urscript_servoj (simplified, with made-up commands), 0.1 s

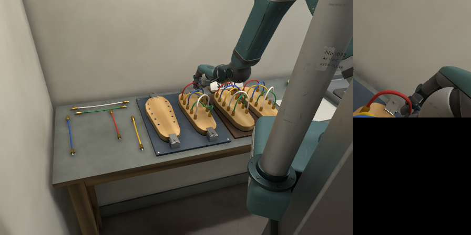R joints -44 42 123 -41 11, 448 409 79, 17 32 -93, 77 54 33, 0, tips 16 39 124, 21 52 124, 4 50 122. Torso joints 683. Base. Camera -436 279 612, 77 18 -61, 27 -96 6
servoj([-0.7745, 0.7253, 2.1450, -0.7221, 0.1890])
rq_move(255)
set_thumb([0.016, 0.039, 0.124])
set_index([0.021, 0.052, 0.124])
set_middle([0.004, 0.050, 0.122])
set_torso([0.683])
set_base([0.000, 0.000, 0.0000])

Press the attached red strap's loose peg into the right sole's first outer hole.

servoj([-0.7805, 0.7544, 2.1488, -0.7548, 0.1924])
set_thumb([0.016, 0.040, 0.124])
set_index([0.021, 0.050, 0.123])
set_base([0.000, 0.000, -0.0003])
